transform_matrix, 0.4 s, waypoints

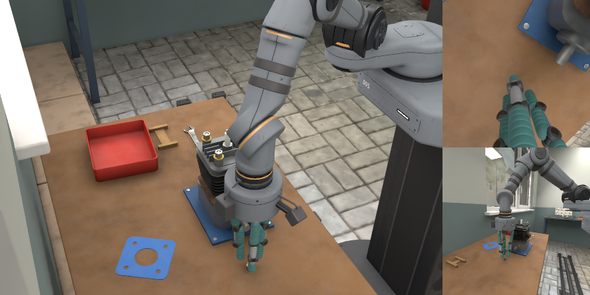R 534 191 35, 0 0 -100, -29 -96 0, 26. Base. Camera 863 844 852, -30 -74 -61, -92 38 0
matrix: 0.957 -0.290 -0.002 0.534 -0.290 -0.957 -0.003 0.191 -0.001 0.004 -1.000 0.035; gripper: 0.026
base: 0.000 0.000 0.000

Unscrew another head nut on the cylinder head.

matrix: 0.651 -0.759 -0.003 0.536 -0.759 -0.651 -0.001 0.163 -0.001 0.003 -1.000 0.123
